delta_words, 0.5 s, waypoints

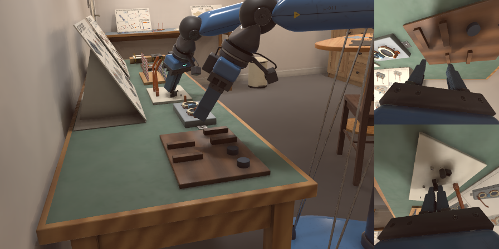R -69 266 1107, -36 87 35, -70 0 -71, 9. L 27 218 684, -49 87 10, -21 0 -98, 52. Base. Camera 302, -1 35 94, 100 4 0

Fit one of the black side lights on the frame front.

R right 2 up 29 near 6 ccw 1 close 9 L right 0 B500500500
